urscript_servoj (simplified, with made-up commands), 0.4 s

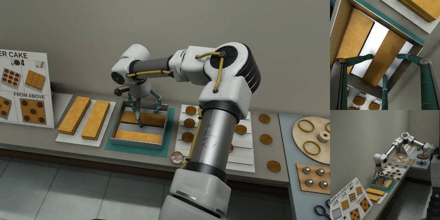R joints 114 18 -122 95 106 -64 71, 625 -39 820, 0 -1 -100, 100 -4 0, 82, tips 0 -48 199, 41 23 199, -41 23 199. Torso joints 275. Base. Camera 8 -210 1610, 64 9 -77, 11 -99 -2
servoj([1.9912, 0.3215, -2.1303, 1.6656, 1.8552, -1.1172, 1.2343])
rq_move(135)
set_thumb([0.000, -0.048, 0.199])
set_index([0.041, 0.023, 0.199])
set_middle([-0.041, 0.023, 0.199])
set_torso([0.275])
set_base([0.000, 0.000, 0.0000])

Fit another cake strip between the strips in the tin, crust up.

servoj([2.0626, 0.3600, -2.2092, 1.8732, 1.6069, -0.9973, 1.4797])
rq_move(141)
set_thumb([0.000, -0.045, 0.199])
set_index([0.038, 0.022, 0.199])
set_middle([-0.038, 0.022, 0.199])
